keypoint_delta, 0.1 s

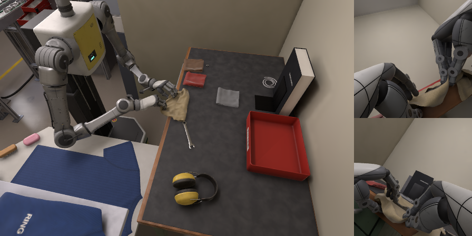R -85 888 801, 67 71 21, 72 -69 7, 0, tips 18 47 135, 29 52 135, 5 53 136, -11 51 131. L -36 896 877, 70 48 -54, -43 88 22, 26, tips 15 -30 134, 25 -71 136, 6 -72 135, -11 -70 131. Base. Camera 1820, -1 78 62, 100 1 0

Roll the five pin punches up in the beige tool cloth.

R500500500t504528488i492486494m501491495r500500499 L497500501506491497499503501t501496500i500505500m500505500r500504500 B500500500
